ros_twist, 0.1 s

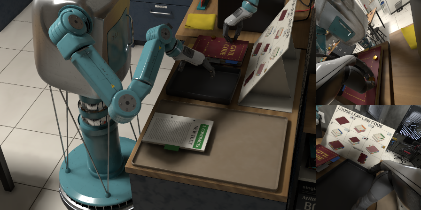R 443 -20 104, 1 33 -94, 100 -3 0, 96, tips 15 -12 123, 21 106 124, 4 106 125. L 512 327 46, 0 1 -100, 78 63 0, 10, tips 14 -34 124, 23 -59 125, 6 -59 125. Base. Camera 806 -1446 1143, -27 73 -63, 95 30 -5

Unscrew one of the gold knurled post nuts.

right_twist: {linear: {x: 0.000, y: 0.000, z: 0.000}, angular: {x: 0.00, y: 0.00, z: 0.00}}
right_gripper: {position: 0.096}
right_thumb: {thumb_x: 0.000, thumb_y: 0.000, thumb_z: 0.000}
right_index: {index_x: 0.000, index_y: 0.000, index_z: 0.000}
right_middle: {middle_x: 0.000, middle_y: 0.000, middle_z: 0.000}
left_twist: {linear: {x: 0.000, y: 0.001, z: -0.008}, angular: {x: 0.03, y: 0.01, z: 2.06}}
left_gripper: {position: 0.000}
left_thumb: {thumb_x: 0.000, thumb_y: 0.000, thumb_z: 0.000}
left_index: {index_x: 0.000, index_y: 0.000, index_z: 0.000}
left_middle: {middle_x: 0.000, middle_y: 0.000, middle_z: 0.000}
cmd_vel: {linear: {x: 0.000, y: 0.000}, angular: {z: 0.00}}
